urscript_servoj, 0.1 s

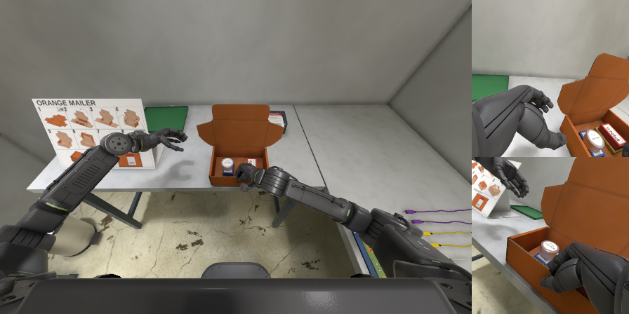R joints 32 37 -63 118 17 -55 68, 448 -6 907, 3 42 -91, 97 22 14, 1, tips 13 31 105, 18 45 106, 3 43 106, -10 45 102, -23 47 92. L joints 23 54 -25 102 90 -43 31, 539 202 1016, -2 -81 -59, -100 2 0, 48, tips 13 -9 105, 18 -70 105, 3 -70 105, -11 -70 102, -23 -69 93. Torso joints 787. Base. Head 0 52. Camera 129 1 1450, 62 0 -78, 0 -100 0
servoj([0.5523, 0.6431, -1.1020, 2.0666, 0.3031, -0.9527, 1.1852]) # right
rq_move(253) # right
set_thumb([0.013, 0.031, 0.105]) # right
set_index([0.018, 0.045, 0.106]) # right
set_middle([0.003, 0.043, 0.106]) # right
set_ring([-0.010, 0.045, 0.102]) # right
set_little([-0.023, 0.047, 0.092]) # right
servoj([0.4052, 0.9439, -0.4399, 1.7794, 1.5629, -0.7537, 0.5416]) # left
rq_move(103) # left
set_thumb([0.013, -0.009, 0.105]) # left
set_index([0.018, -0.070, 0.105]) # left
set_middle([0.003, -0.070, 0.105]) # left
set_ring([-0.011, -0.070, 0.102]) # left
set_little([-0.023, -0.069, 0.093]) # left
set_torso([0.787])
set_base([0.000, 0.000, 0.0000])
set_head([-0.0008, 0.8998])

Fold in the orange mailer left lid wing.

servoj([0.5540, 0.6431, -1.1021, 2.0625, 0.3059, -0.9499, 1.1836]) # right
rq_move(255) # right
set_thumb([0.015, 0.050, 0.096]) # right
set_index([0.016, 0.034, 0.100]) # right
set_middle([0.004, 0.038, 0.103]) # right
set_ring([-0.010, 0.039, 0.102]) # right
set_little([-0.023, 0.040, 0.092]) # right
servoj([0.5217, 0.8458, -0.4840, 1.6301, 1.5556, -0.8075, 0.4838]) # left
set_thumb([0.012, -0.009, 0.105]) # left
set_little([-0.024, -0.072, 0.092]) # left
set_base([0.000, 0.000, 0.0001])
